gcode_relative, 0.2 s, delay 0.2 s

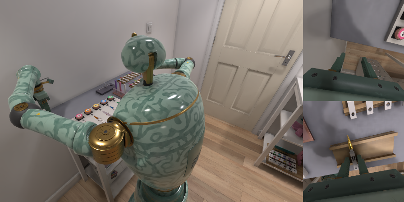R 372 -341 27, -1 1 -100, 0 -100 -1, 24. L 667 213 82, 0 0 -100, -100 1 0, 50. Base. Camera -169 420 625, 44 -68 -59, -82 -57 3

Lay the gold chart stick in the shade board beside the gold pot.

T1 G91 G1 X0.0 Y0.0 Z0.0 A0.0 B0.0 C0.0 S0.0
